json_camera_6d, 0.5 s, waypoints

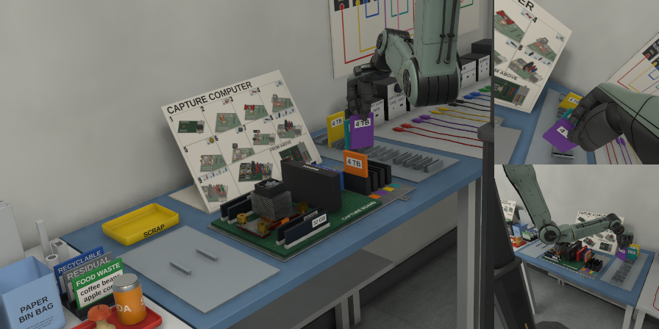R 322 -146 1810, 7 88 46, -35 -41 84, 5, tips 20 43 148, 30 67 149, 9 66 150, -14 52 68. Base. Camera 1493, -11 -93 -36
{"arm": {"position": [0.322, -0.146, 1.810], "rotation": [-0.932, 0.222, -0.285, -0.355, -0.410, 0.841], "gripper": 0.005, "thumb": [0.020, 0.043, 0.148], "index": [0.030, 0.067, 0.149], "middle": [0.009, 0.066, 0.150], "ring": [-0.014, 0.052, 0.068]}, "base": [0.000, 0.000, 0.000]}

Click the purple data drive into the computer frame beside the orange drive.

{"arm": {"position": [0.301, -0.130, 1.707], "rotation": [-0.961, 0.009, 0.276, 0.239, -0.469, 0.850], "gripper": 0.000, "thumb": [0.020, 0.058, 0.143], "index": [0.030, 0.062, 0.147], "middle": [0.008, 0.058, 0.146], "ring": [-0.014, 0.052, 0.068]}, "base": [0.000, 0.000, 0.000]}
